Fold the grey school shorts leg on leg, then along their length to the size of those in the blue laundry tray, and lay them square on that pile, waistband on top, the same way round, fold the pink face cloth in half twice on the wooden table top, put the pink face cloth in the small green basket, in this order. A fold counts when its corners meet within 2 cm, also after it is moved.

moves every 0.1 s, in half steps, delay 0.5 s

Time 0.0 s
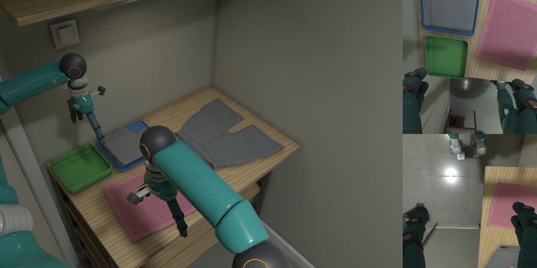C542 R483677371500600500429499570126t500425646i512574647m488574647e530632313 L417687456500600500571500429126t500575645i512426647m488426647e353653425

hold
B501499501
B503497505
B505495510
B508492515
B511488519
B514486524
B517484529
B520481533
B522479537
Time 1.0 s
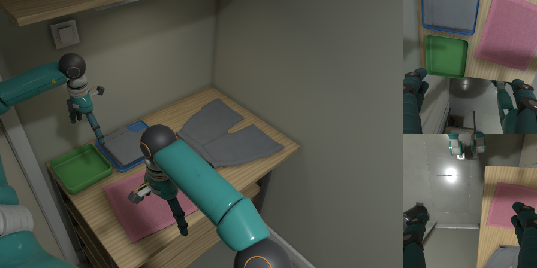C542 R484677372500600500427499569126t500425646i512574647m488574647e532632316 L416687456500600500572500431126t500575645i512426647m488426647e352653423

B524477541
B526475545
B528473548
B530471551
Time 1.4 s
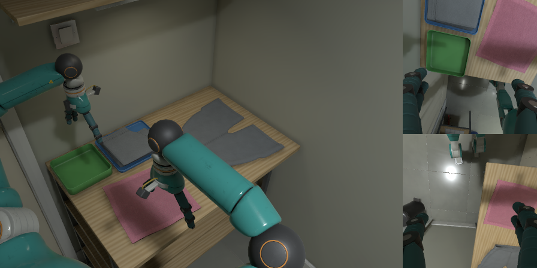C542 R488677377500600500422499563126t500425646i512574647m488574647e541632326 L413687455501600500578500437126t500575645i512426647m488426647e353653417

B532469554
B534468557
B536467560
B537466562
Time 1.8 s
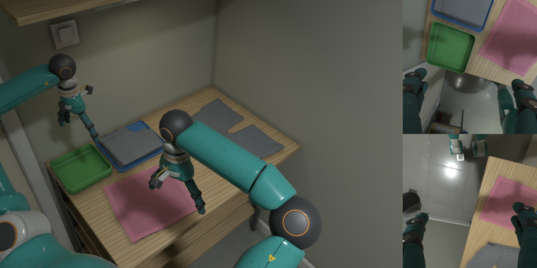C542 R492677385500600500416500554126t500425646i512574647m488574647e550632339 L409687454501600500584500446126t500575645i512426647m488426647e353653411

B538465563
B539465564
B539464565
B539464566
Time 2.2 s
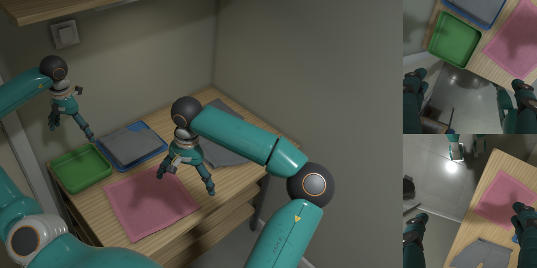C542 R498677399500600500407499537126t500425646i512574647m488574647e564632368 L404687452501600500593500463126t500575645i512426647m488426647e357653397

B540463567
B540463567
B540464567
B539464565
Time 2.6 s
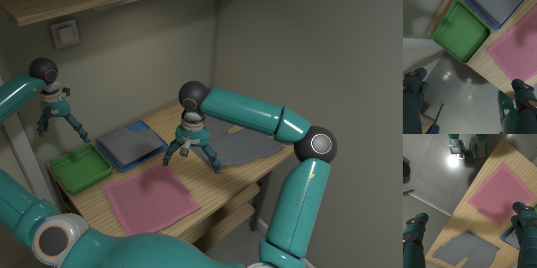C542 R501677415499600500402499518126t500425646i512574647m488574647e572632397 L398687448500600500598500482126t500575645i512426647m488426647e363653385

B538465564
B538465563
B537466561
B535467559
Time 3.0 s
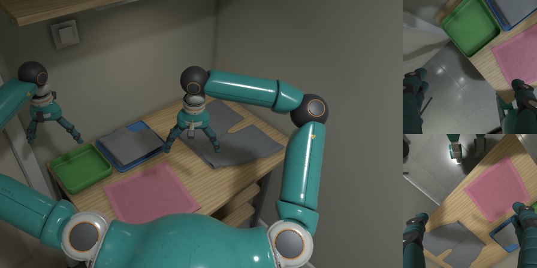C542 R501677431499600500400499497126t500425646i512574647m488574647e574632429 L393687443500600500600500502126t500575645i512426647m488426647e372653374

B534468557
B532470554
B530472551
B528474548
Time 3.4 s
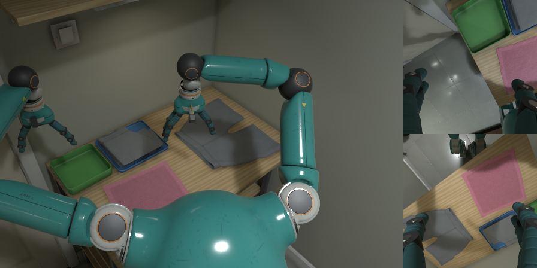C542 R497677445499600500402499480126t500425646i512574647m488574647e571632451 L390687437500600501598500519126t500575645i512426647m488426647e379653367

B526475544
B524477541
B521479537
B519482532
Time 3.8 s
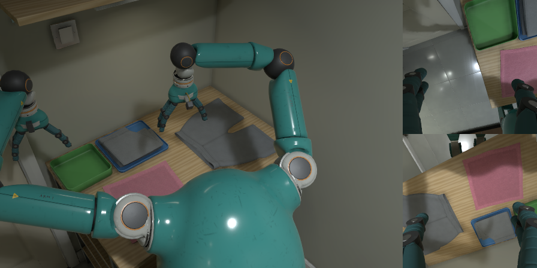C542 R491677460499600500408499461126t500425646i512574647m488574647e561632483 L387687431500600500592500538126t500575645i512426647m488426647e392653359

B516484527
B513486523
B511489519
B508492514
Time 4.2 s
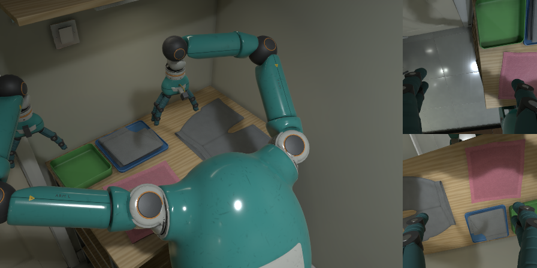C542 R485677469500600500414499449126t500425646i512574647m488574647e552632500 L386687427500600500586500550126t500575645i512426647m488426647e400653356

B505495509
B502498504
hold
hold
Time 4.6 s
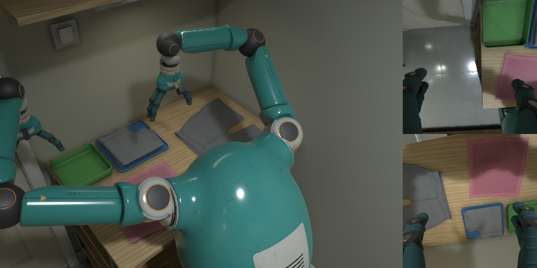C542 R481677474500600500418499443126t500425646i512574647m488574647e546632510 L386687424500600500582500557126t500575645i512426647m488426647e405653355

hold
hold
R502504510500504500500t500506500i500494500m500494500 L511502509500504500500t500494500i500506500m500506500
R504510519500506500500t500512500i500488500m500488500 L523502518500506500500t500488500i500512500m500512500
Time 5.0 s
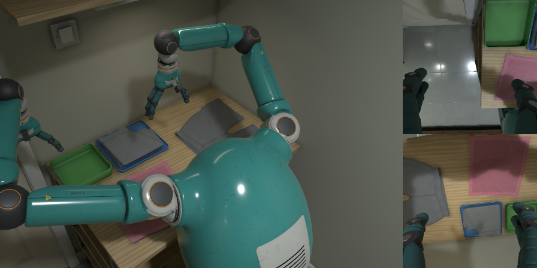C542 R480677475500600500420499441126t500425646i512574647m488574647e544632512 L385687423500600500581500559126t500575645i512426647m488426647e406653355

R505514525500508500500t500511500i500489500m500489500 L529502524500508500500t500488500i500512500m500512500
R507514527500510500500t500509499i500490499m500490499 L533504526500510500500t500490500i500511500m500511500
R507514531500512500500t500507500i500489500m500489500 L537506528500512500500t500493500i500511500m500511500
R510516535500512500500t500506500i500489500m500489500 L539508531500512500500t500495500i500511500m500511500
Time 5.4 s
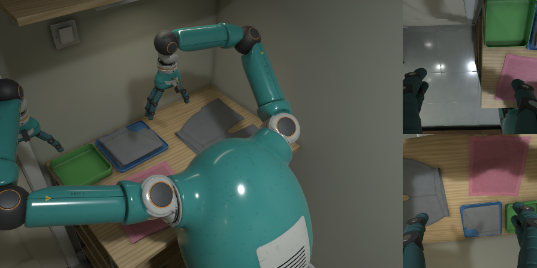C542 R480677475499600500419499441126t500425646i512573647m488573647e545633512 L386687423500600500581500559126t500575645i512426647m488426647e406653355

R511520536500512500500t500506500i500488500m500488500 L542508536500512500500t500495500i500511500m500511500
R511522541500514500500t500507500i500489500m500489500 L546508541502514499500t500494500i500511500m500511500
R512522545500514500500t500507500i500496500m500496500 L548508542502516499500t500493500i500504500m500504500
R515522546500516500500t500508500i500496500m500496500 L550510543500516500500t500492500i500504500m500504500e501480536
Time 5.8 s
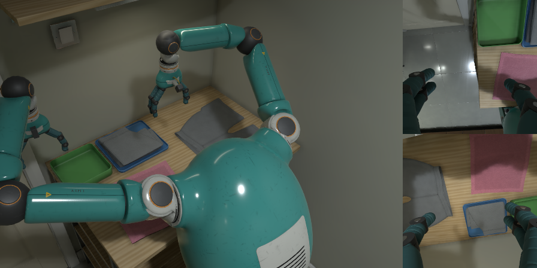C542 R481680481499600500415499447103t500439646i512559647m488559647e548635515 L392688429500600500585500553103t500561646i512441647m488441647e405651358

R516522547500516500500t500508500e531510513 L554512546500516500500t500491500e501476540
R518524551500516500500t500502500i500494500m500494500 L555512547500516500500t500498500i500505500m500505500e501480543
R520526554502518499500i500499500m500499500 L557516551501518497500i500502500m500502500e501482550
R522530556502518499500t500502500 L558518552501518497500t500498500e504482555
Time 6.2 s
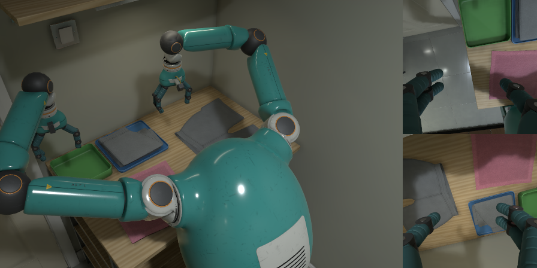C542 R484684490499600500410499456082t500446646i512546647m488546647e553638519 L402690437500600501590500544083t500554646i512454647m488454647e404648365

R523528557500518500500t500508499i500495499m500495499 L559516554500518500500i500503500m500503500
R525530558500520500500t500503500i500501500m500501500 L563518556500520500500t500487499i500510499m500510499
R527528559500520500500 L564520558502520499500t500499500i500501500m500501500
R528532561500520500500 L562522557502520499500t500501500i500496500m500496500
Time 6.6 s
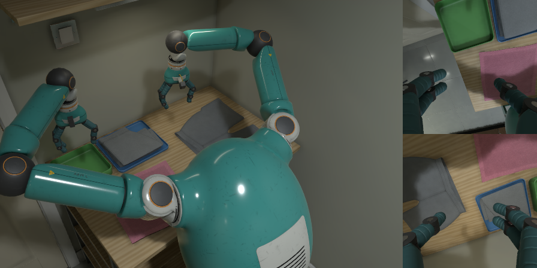C542 R487689501499600499406499467072t500453646i512542647m488542647e560641522 L414692447500600500595500532073t500547646i512457647m488457647e405644375

R529532560500520500500e536514507 L560522558500520500500t500504500e519488572
R531532562500520500500 L564524560500520500500e524488576
R532530563503522501500 L564524560502520499500e524494573
R533534562502522499500 L563526559502522499500
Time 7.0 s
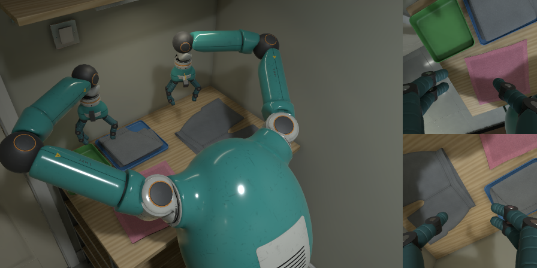C542 R492696514500600500402500482066t500457646i512541647m488541647e567646525 L428696459500600500598500518061t500541646i512463647m488463647e406640389

R532534560500520500500 L560528558502522499500
R530530557500520500500 L555528554500520500500
R520518535 L534516532500512500500
L511504509
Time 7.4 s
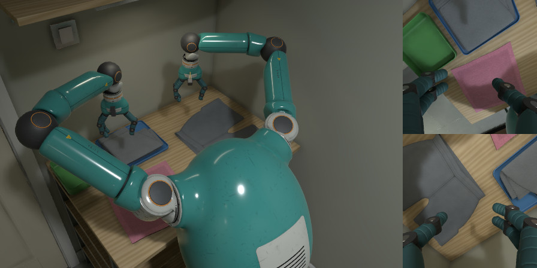C542 R499703528499600499400499497070t500456646i512543647m488543647e575649527 L441702472500600499600500503069t500544646i512457647m488457647e411638406

hold
hold
R500500500500502500500
hold
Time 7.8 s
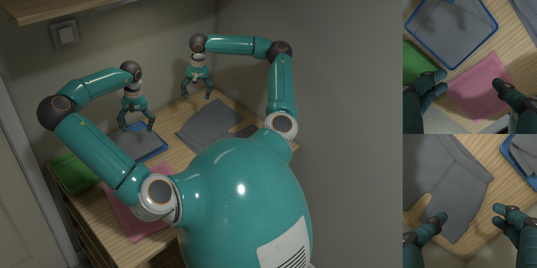C542 R505709539500600499401500511070t500456646i512543647m488543647e579653528 L453707483500600499599500488070t500544646i512457647m488457647e416640419

R500500500e498490497
Re499476491
Re498468487
Re497466485
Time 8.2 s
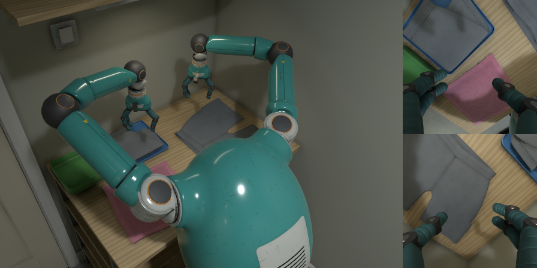C542 R506710540500600500401500513070t500456646i512543647m488543647e579653528 L454707484500600500599500487070t500544646i512457647m488457647e417640420

Re494466485
Re491464484
Re493464483
Re492464481
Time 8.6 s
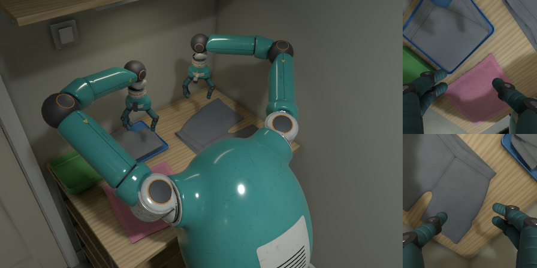C542 R506710541500600500401500513070t500456646i512543647m488543647e579649526 L454707484500600500599500487070t500544646i512457647m488457647e417640420

Re489466481
Re491474484
hold
hold
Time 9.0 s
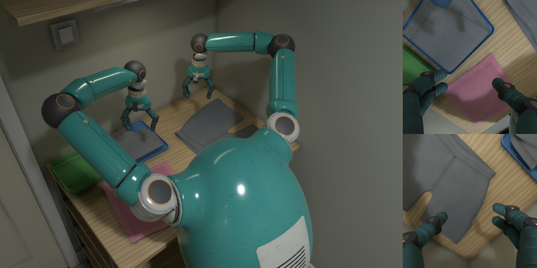C542 R506710540500600500401500513070t500456646i512543647m488543647e578641522 L454707484500600500599500487070t500544646i512457647m488457647e417640420

R501500502
hold
hold
R514514524500508500500t500507500i500493500m500493500e512518511 L524512525501510502500t500493500i500507500m500507500
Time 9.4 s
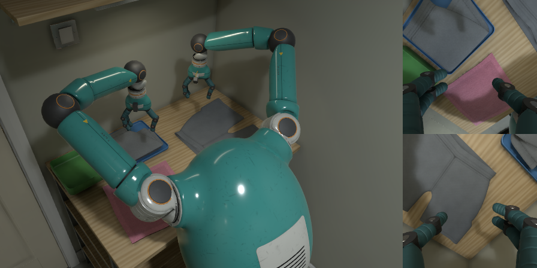C542 R506710540500600500401500513070t500456646i512543647m488543647e576636519 L454707484500600500599500487070t500544646i512457647m488457647e417641420

R529530548500516500500t500512500i500488500m500488500e522540521 L547524547501518502500t500488500i500512500m500512500
R537536560500522500500i500488500m500488500e525544522 L557532558500522500500t500488500i500512500m500512500
R535534558500522500500t500503499i500497499m500497499 L555532554500522500500t500497500i500503500m500503500
R532528553503520501500t500512497i500491498m500491498 L550528548502520499500t500489497i500509498m500509498
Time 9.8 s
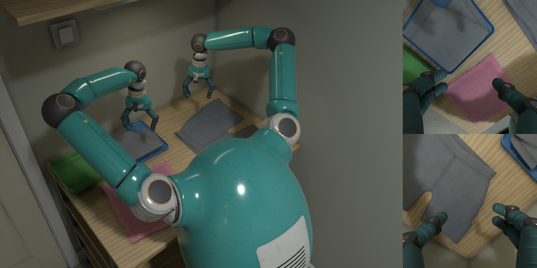C542 R506710541500600500401500513070t500456646i512543647m488543647e576636520 L454707484500600500599500487070t500544646i512457647m488457647e417641420

R533532550502520499500t500504499i500498499m500498499 L546532546502520499500t500496499i500503499m500503499e541522552
R530530550500522500500t500512498i500491499m500491499 L545532547502520499500t500488497i500509498m500509498e543520548
R530530547500520500500t500498501i500501501m500501501 L542532544500520500500t500502501i500500501m500500501
R529528546500520500500i500501501m500501501 L537530540501520502500i500499501m500499501
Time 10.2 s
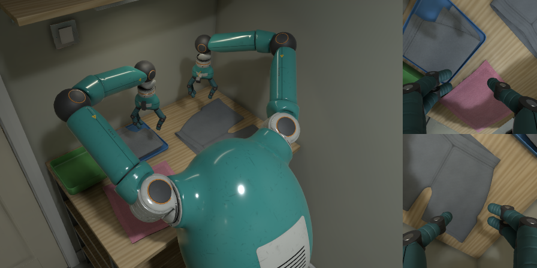C542 R512716551500600499403500526049t500466646i512532647m488532647e580644524 L464713494500600500596500474049t500533646i512467647m488467647e425644434

R528528541502520499500 L535530539503520501500
R526528538503518501500 L532530536502520499500
R525526536501518502500 L530530533500518500500
R523524533500518500500e493510505 L528526529500518500500
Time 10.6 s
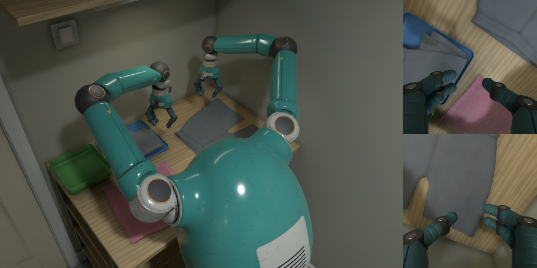C542 R518722562500600500409500541035t500475644i512527645m488527645e582648525 L474720505500600500591500459034t500525644i512473645m488473645e434649444

R522524531500518500500 L525526526500516500500
R518520529502516499500 L520526522500516500500
R518520526502516499500 L518524522502516499500
R518520522500514500500 L515524519502514499500
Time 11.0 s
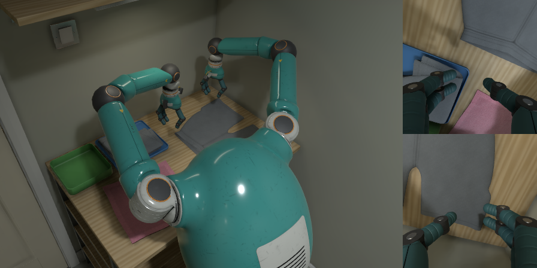C542 R525729571500600500416500554041t500471645i512529646m488529646e582653527 L482726513500600500584500446041t500529645i512472646m488472646e442656452

R515520519500514500500 L514522517501514502500
R513516518500514500500 L512520514501514502500
R513516515500512500500 L508520512500512500500
R511514512500510500500 L507518510500510500500
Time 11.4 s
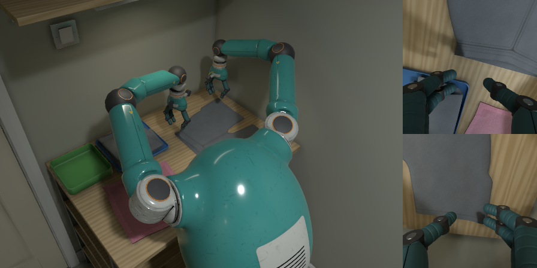C542 R529734578500600500424500564041t500471645i512529646m488529646e581655528 L487732519500600500576500435041t500529645i512471646m488471646e448662457

R508512512502510499500 L506516508500510500500
R507510510502510499500 L505514507500510500500
R507510507500508500500 L503510505500508500500
L502506503
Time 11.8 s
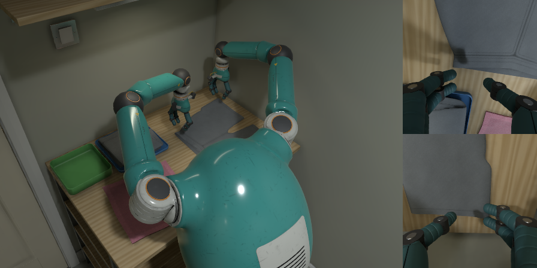C542 R532738582500600500431500572041t500471645i512529646m488529646e580658529 L490737522500600500569500428041t500529645i512471646m488471646e452666459

R501502502
hold
hold
R497506499 L501508502
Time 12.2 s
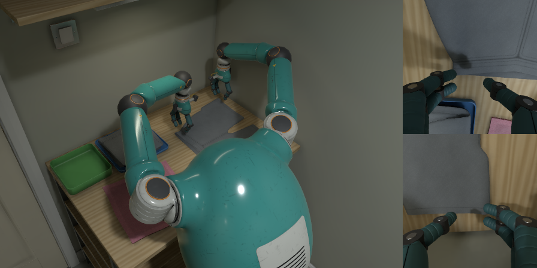C542 R534740585500600500437500577041t500471645i512529646m488529646e580660530 L491740524500600500563500423041t500529645i512471646m488471646e454669460

R494514502 L501516502
R492522503 L501522502
R492526503 L501524504
R495526503e490510502 L501526504
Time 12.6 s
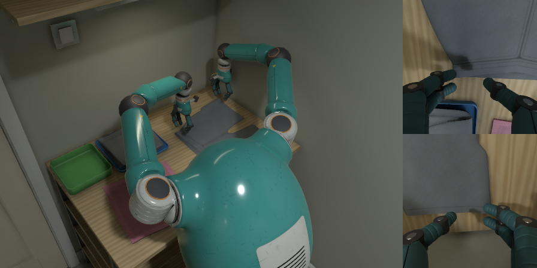C542 R535741585500600500437500578041t500471645i512529646m488529646e580660530 L491741524500600500563500422041t500529645i512471646m488471646e454669460

R497524502e488508504 L501526502
R497522499e491508504 L500524500500502500500
R500518500 L500518500
L500508500
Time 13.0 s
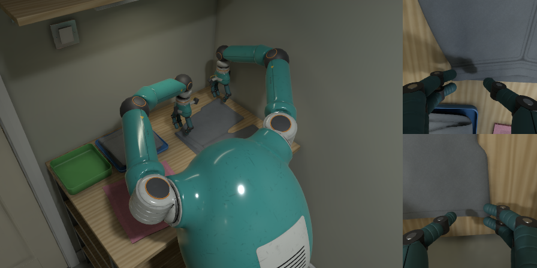C542 R533745585500600500437500578041t500471645i512529646m488529646e578661530 L492744524500600500563500422041t500529645i512471646m488471646e455671461

hold
hold
hold
R500504500 L500504500
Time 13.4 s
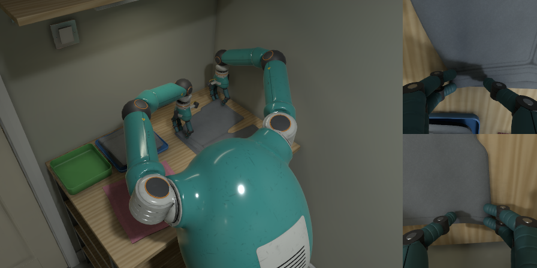C542 R533750586500600500437500578041t500471645i512529646m488529646e576664531 L492750525500600500562500422041t500529645i512471646m488471646e456675461

R500506500 L500506500
R500508500 L500506500
R500506500 L500506500
R500506500 L500506500
R500506500 L500506500
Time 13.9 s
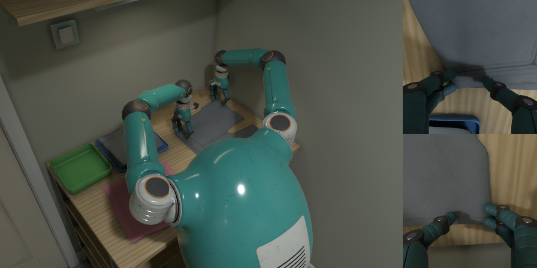C542 R533750586500600500437500578041t500471645i512529646m488529646e576664531 L492751525500600500562500422041t500529645i512471646m488471646e456675461

R500508500 L500506500t500501500
R500508500 L500506500
R500508500 L500506500500500500500
hold
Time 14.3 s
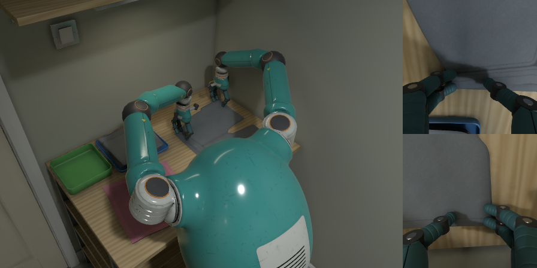C542 R533752586500600500437500578041t500471645i512529646m488529646e575665531 L492752525500600500562500422041t500529645i512471646m488471646e456676461

R500508500 L500508500
Rt500499501 Lt500501501i500499501m500499501
L500506500
Ri500502501 Li500498501m500498501
Rm500502501
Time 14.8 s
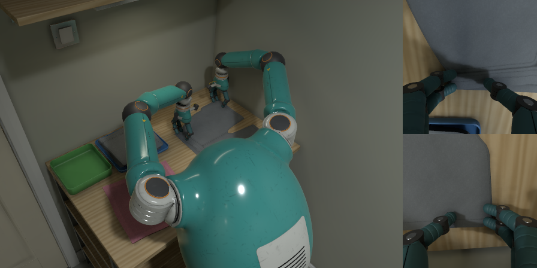C542 R533753586500600501437499578041t500470646i512528646m488528646e575666532 L492752525500600501562501422041t500530645i512472647m488472647e456676461

hold
Li500498500
Lm500498500
Rt500504500i500497501m500497501 Lt500496500i500504500m500504500
R502508496t500505499i500496500m500496500 L502506499t500495500m500505500
R504508495t500506500i500495500m500495500 L503506498t500495500i500505500
R505508494t500505500i500495500m500495500 L504506495t500495500i500505500m500505500
R505506494t500505500i500495500m500495500 L504506495t500495500i500505500m500505500
R507508495t500505500i500495500m500495500 L504506495t500495500i500505500m500505500
R507508495t500505500i500495500m500495500 L504506495t500495500i500505500m500505500
R507506495t500505500i500495500m500495500 L504506495t500495500i500505500m500505500
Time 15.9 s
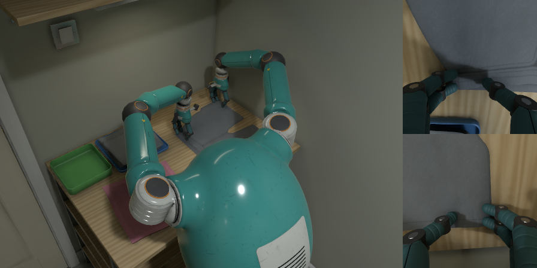C542 R533752586500600501437499578035t500474645i512526647m488526647e576665531 L492752525500600500562500422035t500526646i512474647m488475647e456676461

R507508495t500505500i500495500m500495500 L504506495t500495500i500505500m500505500
R507508495t500505500i500495500m500495500 L504506495t500495500i500505500m500505500
R507508495t500505500i500495500m500495500 L502508496t500495500i500505500m500505500
R507508495t500505500i500495500m500495500 L502506496t500495500i500505500m500505500
